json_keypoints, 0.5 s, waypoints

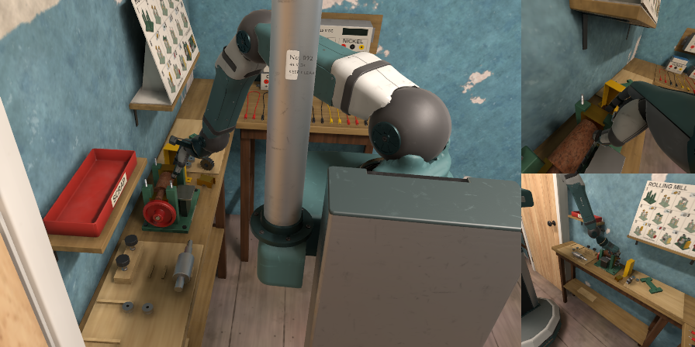R 514 509 131, -10 51 -86, 98 19 0, 27, tips 14 18 124, 15 76 125, 6 43 74. Base. Camera -539 160 890, 81 8 -58, 11 -99 2
{"arm": {"points": [525.6, 448.3, 234.0, 490.7, 504.5, 131.2, 536.8, 513.5, 131.3], "thumb": [14.2, 17.7, 124.3], "index": [14.8, 75.9, 125.4], "middle": [6.0, 43.4, 74.2]}, "base": [0.0, 0.0, 0.000]}

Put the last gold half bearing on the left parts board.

{"arm": {"points": [526.1, 448.9, 233.2, 495.1, 505.8, 130.3, 533.8, 513.4, 130.4], "thumb": [15.1, 22.3, 124.2], "index": [14.9, 69.7, 125.4], "middle": [6.0, 43.4, 75.2]}, "base": [0.2, 0.0, 0.000]}
